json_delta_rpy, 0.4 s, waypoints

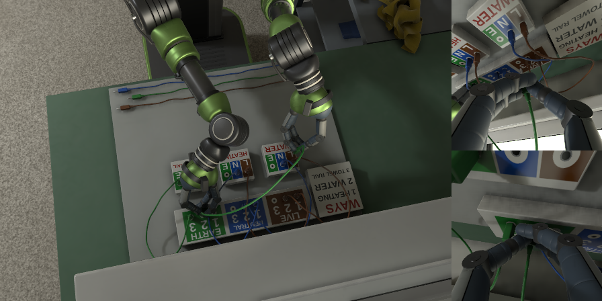R 779 -118 60, 61 -13 -78, -7 97 -22, 0, tips 0 -3 141, 12 -4 141, -12 14 148. L 687 142 165, 58 -19 -79, 55 81 21, 0, tips 0 8 145, 12 3 142, -12 -11 146. Base. Camera 899 -114 992, -27 9 -96, 20 98 4

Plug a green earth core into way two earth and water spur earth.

{"right": {"position": {"x": -0.4, "y": -1.4, "z": -3.7}, "rotation": {"roll": 0.0, "pitch": 1.1, "yaw": 0.0}, "thumb": {"thumb_x": 0.0, "thumb_y": 28.5, "thumb_z": -21.5}, "index": {"index_x": 0.0, "index_y": -16.0, "index_z": -10.3}, "middle": {"middle_x": 0.0, "middle_y": -34.8, "middle_z": -19.0}}, "left": {"position": {"x": 2.2, "y": -0.1, "z": -1.5}, "rotation": {"roll": 0.0, "pitch": 0.1, "yaw": 0.0}, "thumb": {"thumb_x": 0.0, "thumb_y": -10.9, "thumb_z": -4.6}, "index": {"index_x": 0.0, "index_y": 2.7, "index_z": -1.7}, "middle": {"middle_x": 0.0, "middle_y": 21.8, "middle_z": -11.8}}, "base": {"forward": -0.1, "left": 0.0, "turn_left": 0.0}}
